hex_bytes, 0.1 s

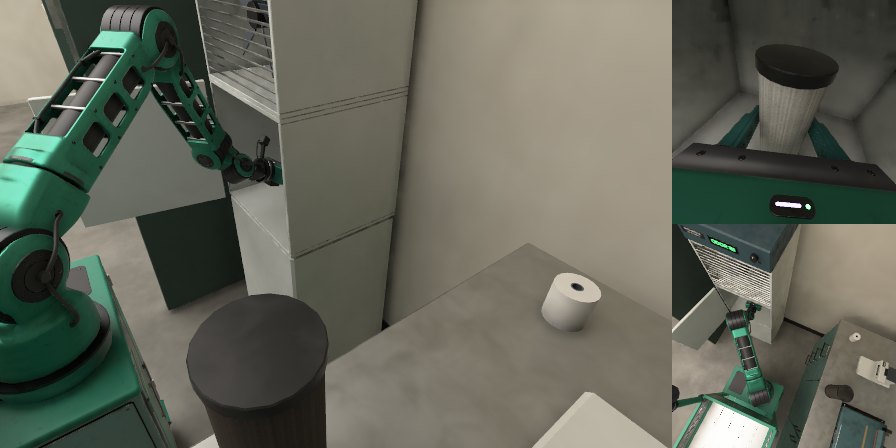R -92 579 1129, 63 37 68, 73 0 -68, 81. Camera 1319, 0 57 82, 100 0 0

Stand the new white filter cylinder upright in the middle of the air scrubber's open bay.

8018008008067F0802228
